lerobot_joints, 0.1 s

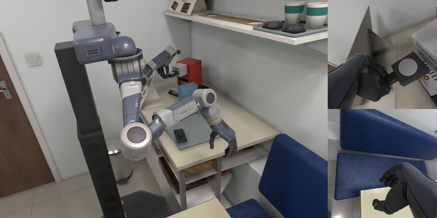R joints 97 62 -97 112 43 -81 50, 365 -403 217, -22 11 -97, 79 -56 -25, 44, tips 15 17 124, 21 76 126, 4 77 125, -12 77 122, -27 79 109. L joints 32 38 -10 69 -31 -100 83, 471 521 199, 7 2 -100, 38 -92 1, 18, tips 16 -29 125, 24 -62 126, 6 -62 125, -10 -43 56, -22 -42 51. Torso joints 730. Base. Camera -51 -1045 827, 26 84 -48, 94 -34 -9
{"right_j1.pos": 97.3, "right_j2.pos": 62.1, "right_j3.pos": -96.7, "right_j4.pos": 112.2, "right_j5.pos": 43.1, "right_j6.pos": -81.2, "right_j7.pos": 50.2, "right_grip.pos": 46, "right_thumb_x.pos": 15.0, "right_thumb_y.pos": 17.1, "right_thumb_z.pos": 124.4, "right_index_x.pos": 20.6, "right_index_y.pos": 76.2, "right_index_z.pos": 125.9, "right_middle_x.pos": 3.6, "right_middle_y.pos": 76.6, "right_middle_z.pos": 125.0, "right_ring_x.pos": -12.4, "right_ring_y.pos": 76.9, "right_ring_z.pos": 121.8, "right_little_x.pos": -27.4, "right_little_y.pos": 78.8, "right_little_z.pos": 109.2, "left_j1.pos": 32.2, "left_j2.pos": 37.9, "left_j3.pos": -10.2, "left_j4.pos": 69.3, "left_j5.pos": -30.5, "left_j6.pos": -100.0, "left_j7.pos": 83.1, "left_grip.pos": 19, "left_thumb_x.pos": 15.6, "left_thumb_y.pos": -29.0, "left_thumb_z.pos": 124.5, "left_index_x.pos": 23.9, "left_index_y.pos": -61.9, "left_index_z.pos": 126.1, "left_middle_x.pos": 6.2, "left_middle_y.pos": -62.3, "left_middle_z.pos": 124.8, "left_ring_x.pos": -10.5, "left_ring_y.pos": -43.2, "left_ring_z.pos": 55.7, "left_little_x.pos": -21.9, "left_little_y.pos": -41.6, "left_little_z.pos": 50.6, "t1.pos": 730.2, "forward.pos": 0.0, "left.pos": 0.0, "turn_left.pos": 0.0}

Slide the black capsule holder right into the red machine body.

{"right_j1.pos": 97.3, "right_j2.pos": 62.1, "right_j3.pos": -96.7, "right_j4.pos": 112.2, "right_j5.pos": 43.1, "right_j6.pos": -81.2, "right_j7.pos": 50.2, "right_grip.pos": 46, "right_thumb_x.pos": 15.1, "right_thumb_y.pos": 17.1, "right_thumb_z.pos": 124.4, "right_index_x.pos": 21.0, "right_index_y.pos": 77.0, "right_index_z.pos": 125.9, "right_middle_x.pos": 3.6, "right_middle_y.pos": 76.6, "right_middle_z.pos": 124.9, "right_ring_x.pos": -12.5, "right_ring_y.pos": 77.3, "right_ring_z.pos": 121.7, "right_little_x.pos": -27.3, "right_little_y.pos": 78.7, "right_little_z.pos": 109.2, "left_j1.pos": 32.1, "left_j2.pos": 38.1, "left_j3.pos": -10.3, "left_j4.pos": 69.1, "left_j5.pos": -30.4, "left_j6.pos": -99.8, "left_j7.pos": 82.7, "left_grip.pos": 3, "left_thumb_x.pos": 20.5, "left_thumb_y.pos": -59.0, "left_thumb_z.pos": 113.4, "left_index_x.pos": 21.1, "left_index_y.pos": -45.0, "left_index_z.pos": 119.7, "left_middle_x.pos": 5.2, "left_middle_y.pos": -50.7, "left_middle_z.pos": 119.1, "left_ring_x.pos": -10.7, "left_ring_y.pos": -43.5, "left_ring_z.pos": 55.4, "left_little_x.pos": -21.5, "left_little_y.pos": -41.5, "left_little_z.pos": 50.6, "t1.pos": 730.2, "forward.pos": 0.1, "left.pos": 0.0, "turn_left.pos": 0.0}
